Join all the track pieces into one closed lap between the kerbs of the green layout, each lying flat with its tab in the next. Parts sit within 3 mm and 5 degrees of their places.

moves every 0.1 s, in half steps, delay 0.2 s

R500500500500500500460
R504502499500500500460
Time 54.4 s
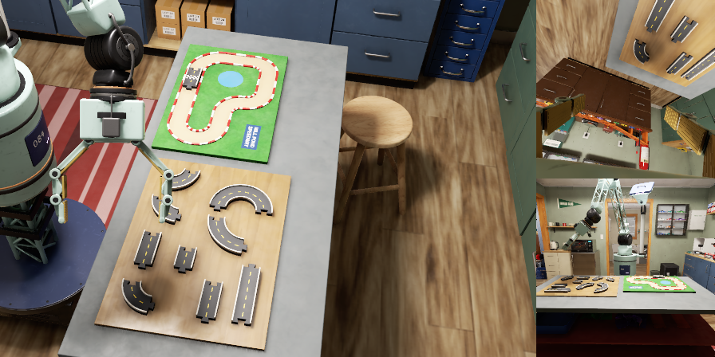C547 R437744444502572431599508511176e381584539

R512504502500500500460
R527510502502502501460
R543514503502504501460
R560522504504506499460
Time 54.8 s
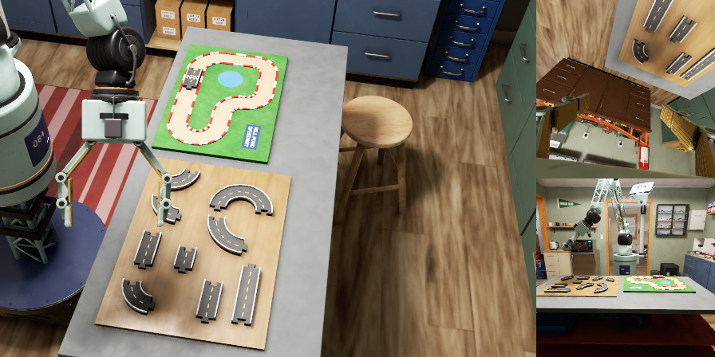C547 R438744444502572431599508511155e382584539

R576530505506506500460
R588534507506506500460
R594538507507508498462
R596538508508510496500
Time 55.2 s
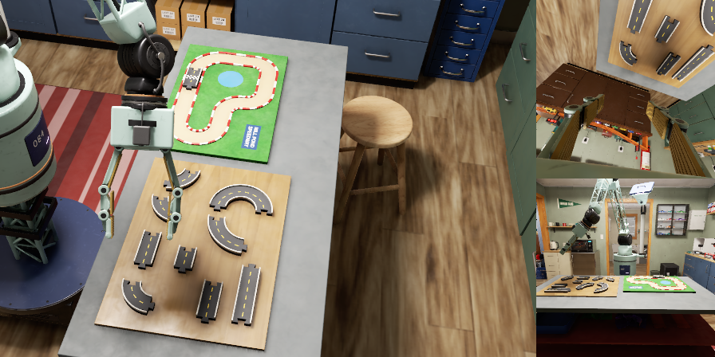C547 R452749445499575434599508507097e392589537

R594542507508508494500
R594544507508508494500
R592544506511508493500
R595546505511508493500
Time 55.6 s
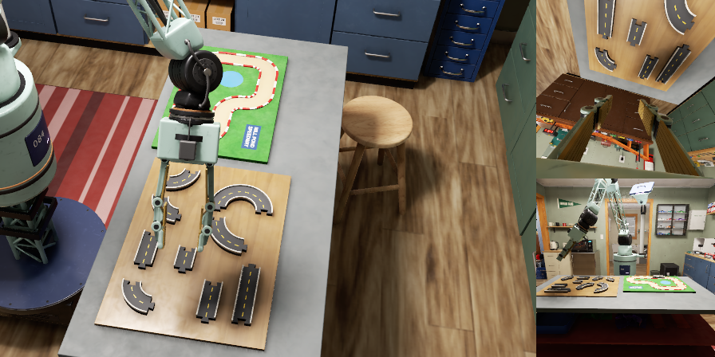C547 R472758447494579438600507499066e408599534

R589550503511508493500
R585554504511508493500
R577556503511508493500
R561554505509504492500
